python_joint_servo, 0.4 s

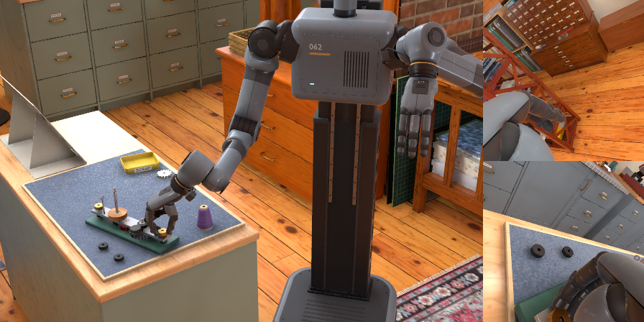R joints 2 14 -2 95 -23 -90 81, 501 -427 69, 0 0 -100, 19 -98 0, 17, tips 17 30 123, 25 64 125, 6 63 124, -14 42 57. L joints 44 64 -19 128 59 -98 53, 565 219 442, 0 1 -100, -100 1 0, 96, tips 17 13 122, 29 -106 123, 6 -107 125, -18 -107 121. Torso joints 719. Base. Camera 1977 253 1094, -85 -26 -45, -27 96 -3
right.servo_j([0.035, 0.241, -0.028, 1.656, -0.398, -1.571, 1.407])
right.gripper.move(0.017)
right.move_thumb(0.017, 0.030, 0.123)
right.move_index(0.025, 0.064, 0.125)
right.move_middle(0.006, 0.063, 0.124)
right.move_ring(-0.014, 0.042, 0.057)
left.servo_j([0.770, 1.125, -0.324, 2.227, 1.037, -1.715, 0.921])
left.gripper.move(0.096)
left.move_thumb(0.017, 0.013, 0.122)
left.move_index(0.029, -0.106, 0.123)
left.move_middle(0.006, -0.107, 0.125)
left.move_ring(-0.018, -0.107, 0.121)
torso.move(0.719)
base.move(0.000, 0.000, 0.000)

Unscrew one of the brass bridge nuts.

right.servo_j([-0.121, 0.372, -0.041, 1.815, -0.166, -1.287, 1.013])
right.gripper.move(0.002)
right.move_thumb(0.023, 0.070, 0.103)
right.move_index(0.023, 0.039, 0.115)
right.move_middle(0.006, 0.045, 0.115)
right.move_ring(-0.013, 0.043, 0.056)
